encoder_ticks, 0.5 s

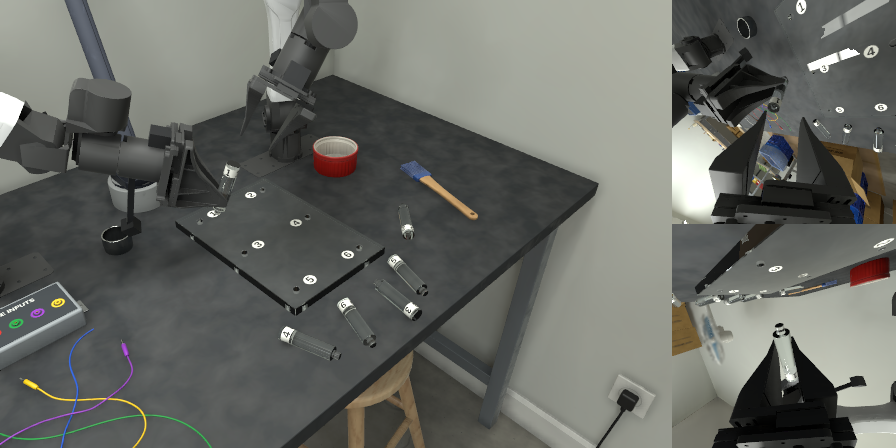R joints 60 -22 154 -23 92 1, 246 10 115, 50 81 -31, -85 53 0, 19. L joints 30 -2 93 70 57 -5, 263 80 201, -4 -60 -80, 64 59 -48, 44. Camera 865 -375 597, -56 58 -60, 71 71 2
2727,1793,3796,1783,3091,2057,19,2390,2025,3111,2844,2698,1988,44

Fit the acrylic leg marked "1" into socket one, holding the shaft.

2727,1793,3796,1783,3091,2057,9,2481,2037,3105,2815,2795,2049,44
